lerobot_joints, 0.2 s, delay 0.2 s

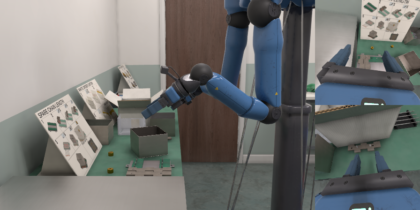R joints 71 9 83 51 -76 100, 392 -610 97, 81 -1 -59, 2 -100 5, 44. L joints 22 -12 137 24 -75 156, 485 287 266, 81 -9 -57, -11 -99 0, 94. Torso joints 791. Base. Camera 409 1424 512, 4 -98 -19, -100 -4 -1
{"right_j1.pos": 71.3, "right_j2.pos": 9.2, "right_j3.pos": 83.3, "right_j4.pos": 51.5, "right_j5.pos": -76.0, "right_j6.pos": 100.3, "right_grip.pos": 47, "left_j1.pos": 22.3, "left_j2.pos": -12.1, "left_j3.pos": 137.1, "left_j4.pos": 24.0, "left_j5.pos": -75.0, "left_j6.pos": 156.2, "left_grip.pos": 100, "t1.pos": 790.7, "forward.pos": 0.0, "left.pos": 0.0, "turn_left.pos": 0.0}

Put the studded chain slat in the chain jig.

{"right_j1.pos": 68.0, "right_j2.pos": 14.6, "right_j3.pos": 67.1, "right_j4.pos": 55.2, "right_j5.pos": -66.5, "right_j6.pos": 96.2, "right_grip.pos": 47, "left_j1.pos": 22.4, "left_j2.pos": -12.1, "left_j3.pos": 137.1, "left_j4.pos": 24.0, "left_j5.pos": -75.0, "left_j6.pos": 156.2, "left_grip.pos": 100, "t1.pos": 790.7, "forward.pos": 0.0, "left.pos": 0.1, "turn_left.pos": 0.0}
